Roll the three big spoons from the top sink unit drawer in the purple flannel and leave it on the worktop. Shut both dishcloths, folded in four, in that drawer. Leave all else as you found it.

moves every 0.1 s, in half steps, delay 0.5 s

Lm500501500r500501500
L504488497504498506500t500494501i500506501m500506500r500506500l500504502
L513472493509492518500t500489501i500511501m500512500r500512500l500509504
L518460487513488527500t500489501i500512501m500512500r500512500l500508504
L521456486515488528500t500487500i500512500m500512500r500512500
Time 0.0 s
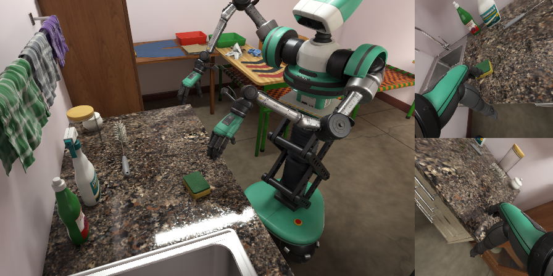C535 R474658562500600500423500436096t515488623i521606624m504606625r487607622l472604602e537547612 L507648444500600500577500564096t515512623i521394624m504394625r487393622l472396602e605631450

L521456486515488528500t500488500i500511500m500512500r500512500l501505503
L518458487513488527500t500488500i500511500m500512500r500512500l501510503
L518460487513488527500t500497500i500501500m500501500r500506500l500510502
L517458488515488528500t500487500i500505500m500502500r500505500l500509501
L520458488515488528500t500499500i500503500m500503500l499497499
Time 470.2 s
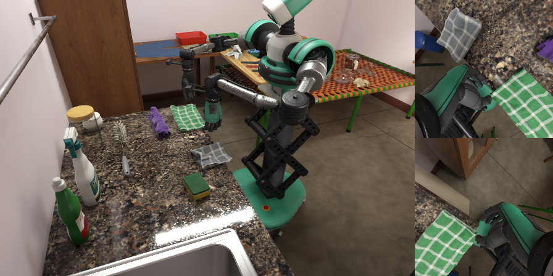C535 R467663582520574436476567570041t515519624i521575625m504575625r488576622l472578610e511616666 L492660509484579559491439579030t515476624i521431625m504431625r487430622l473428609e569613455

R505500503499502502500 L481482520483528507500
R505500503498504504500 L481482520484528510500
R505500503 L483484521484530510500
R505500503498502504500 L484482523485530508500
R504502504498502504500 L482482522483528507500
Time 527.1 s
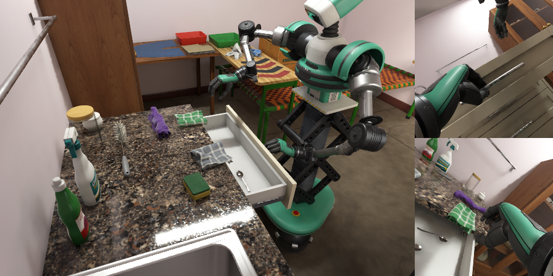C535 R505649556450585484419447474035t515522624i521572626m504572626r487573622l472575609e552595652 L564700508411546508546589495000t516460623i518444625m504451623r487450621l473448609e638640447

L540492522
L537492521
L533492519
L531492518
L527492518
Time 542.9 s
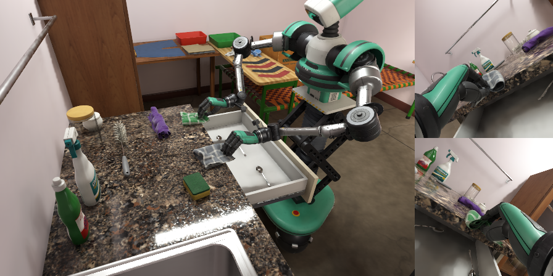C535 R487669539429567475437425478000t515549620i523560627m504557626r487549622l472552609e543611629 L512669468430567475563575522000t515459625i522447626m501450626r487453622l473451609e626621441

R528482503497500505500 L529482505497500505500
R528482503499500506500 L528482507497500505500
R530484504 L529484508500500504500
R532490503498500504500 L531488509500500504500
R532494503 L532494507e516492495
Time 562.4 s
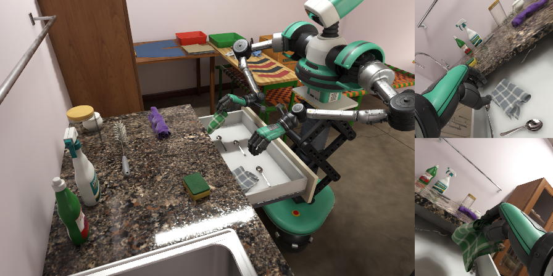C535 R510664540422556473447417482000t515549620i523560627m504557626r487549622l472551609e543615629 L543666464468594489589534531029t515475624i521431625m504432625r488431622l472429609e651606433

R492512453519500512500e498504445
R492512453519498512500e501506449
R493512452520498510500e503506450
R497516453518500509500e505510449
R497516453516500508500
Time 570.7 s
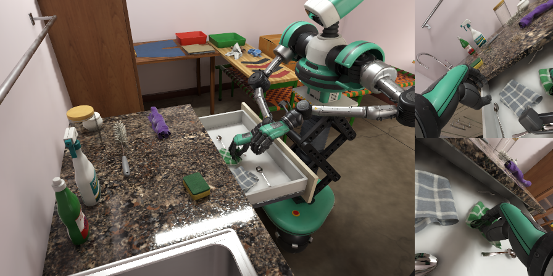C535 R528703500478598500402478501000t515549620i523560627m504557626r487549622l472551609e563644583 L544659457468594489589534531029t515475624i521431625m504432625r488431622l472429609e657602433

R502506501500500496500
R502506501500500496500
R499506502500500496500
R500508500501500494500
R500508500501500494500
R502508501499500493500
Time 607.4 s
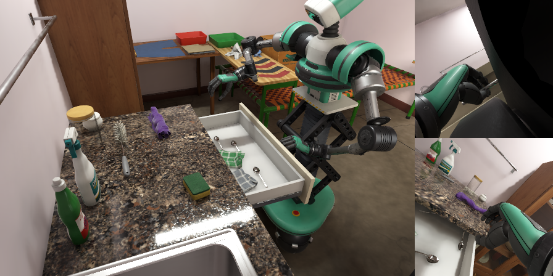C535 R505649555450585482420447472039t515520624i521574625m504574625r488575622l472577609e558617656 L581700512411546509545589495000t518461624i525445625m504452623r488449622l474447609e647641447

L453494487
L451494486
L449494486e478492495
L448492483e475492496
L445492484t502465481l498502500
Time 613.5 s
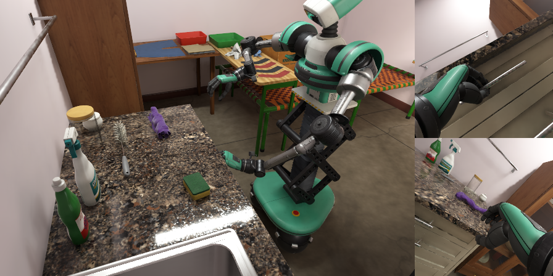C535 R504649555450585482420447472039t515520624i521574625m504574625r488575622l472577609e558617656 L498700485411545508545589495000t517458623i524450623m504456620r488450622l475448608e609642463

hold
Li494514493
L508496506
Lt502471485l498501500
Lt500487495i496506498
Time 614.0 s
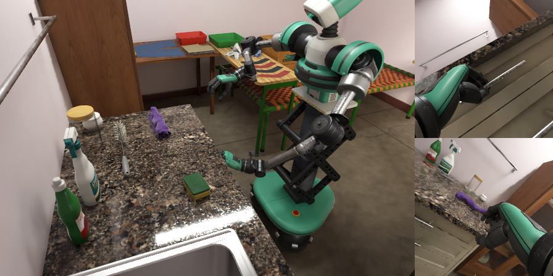C535 R504649555450585482420447472039t515520624i521574625m504574625r488575622l472577609e558617657 L498700485411545508545589495000t517458623i525449624m504455621r487451622l477448609e609642463

Lt499500500i499500500m500499500l499500500
Lt500501500i500499500r500499500l500498500
Lt500501499i501498499m500497500r500497500l501498500
Lt501500499i501498499m500497500r500496500l500498500
Lt501502499i500496500m499491502r500495500l499495500
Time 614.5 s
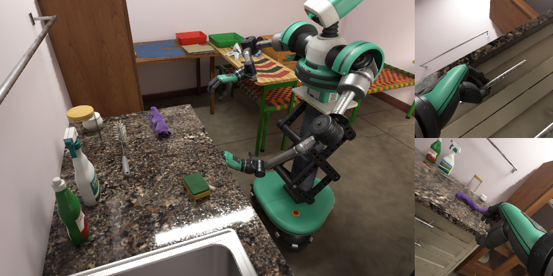C535 R504649555450585482420447472039t515520624i521574625m504574625r488575622l472577609e558617656 L498700485411545508545589495000t518458623i527449624m504456621r488451622l478448609e609642464

Lt500510500i498488501m499486503r500487501l498486500
Lt499517500i497481501m500484503r500485500l497481500
Lt498514501i495484501m500484503r500489500l497485500
Lt499506501i497494501r500491499
Li497501500m500493501r500495500
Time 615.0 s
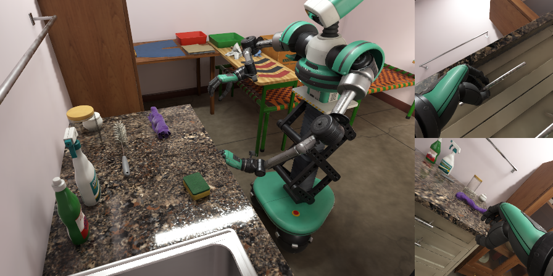C535 R505649556450585482420447472039t515520624i521574625m504574625r488575622l472577609e558617657 L498700486411545508545589495000t516463624i527446624m504453620r488449622l477447609e609642463

hold
hold
hold
L530486502503500499500
L559470503
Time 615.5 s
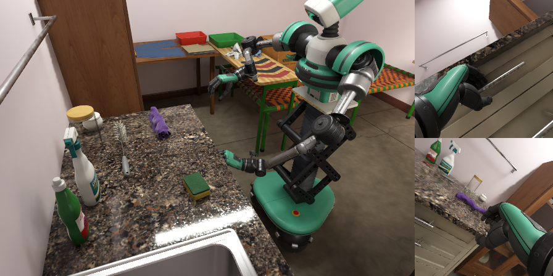C535 R505649556450585482420447472039t515520624i521574625m504574625r488575622l472577609e558617657 L499700486411545509545589495033t515478625i522428625m503432625r488432621l473427609e609642463

L571464502
L567464500t499502499i500498500m500498500r500498500l500498500
L557462497501496494500
L547456497502490487500
L538452497501486480500t500501500
L534448495499484475500t500502500i500498500m500498500r500497500l500498500e541456463
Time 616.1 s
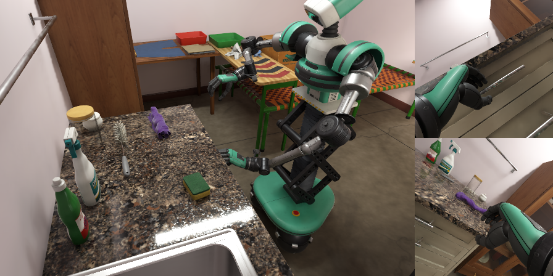C535 R505649556450585482420447472039t515520624i521574625m504574625r488575622l472577609e558617656 L504697486412546509546589496032t516477625i521430625m504429625r488429622l473427609e614640457

L530444493500482473500e535454466
L530446493500480473500r500498500e531456473
L525444490502480474500
L518438487504480475500
L515438483506478474500
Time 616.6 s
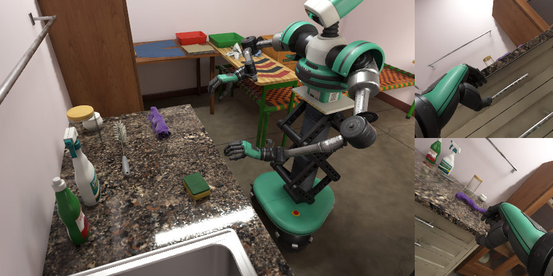C535 R505649556450585482420447472039t515520624i521574625m504574625r488575622l472577609e558617657 L519687485416553503554584500036t515479624i521428625m504428625r487428622l473425609e629632445

L515438483506478474500
L515440483506478474500
L514444485505480476500
L510466489504488484500
L504488496
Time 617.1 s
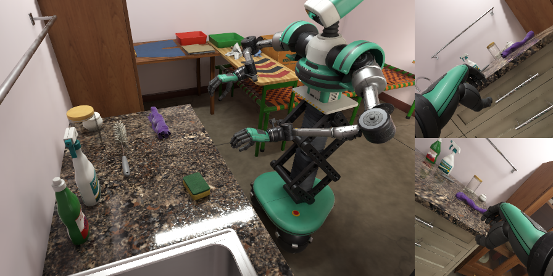C535 R505649556450585482420447472039t515520624i521574625m504574625r488575622l472577609e558617656 L526673482431572491571569512040t515480624i521426625m504426625r487425622l473424609e636621438

hold
hold
hold
hold
hold
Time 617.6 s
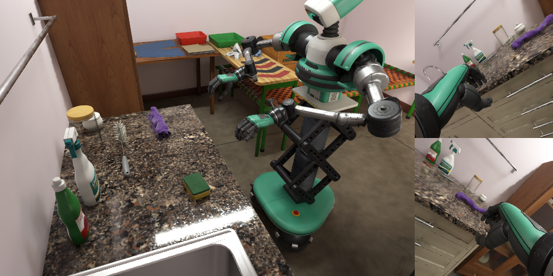C535 R505649556450585482420447472039t515520624i521574625m504574625r488575622l472577609e558617656 L531659478449585484580553528040t515480624i521426625m504426625r487425622l473424609e637613435

hold
hold
hold
hold
hold
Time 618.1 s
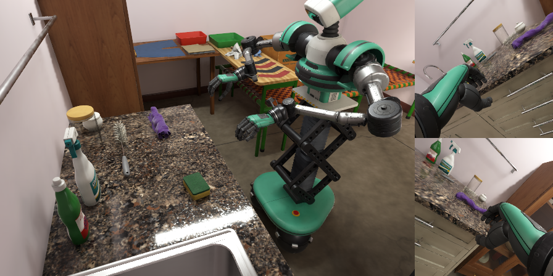C535 R505649555450585482420447472039t515520624i521574625m504574625r488575622l472577609e558617656 L531659477450585484580553528040t515480624i521426625m504426625r487425622l473424609e637613435

hold
hold
hold
hold
hold
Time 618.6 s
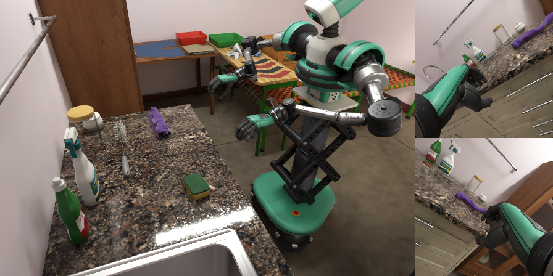C535 R505649555450585482420447472039t515520624i521574625m504574625r488575622l472577609e558617656 L531659477450585484580553528040t515480624i521426625m504426625r487425622l473424609e637613435

done
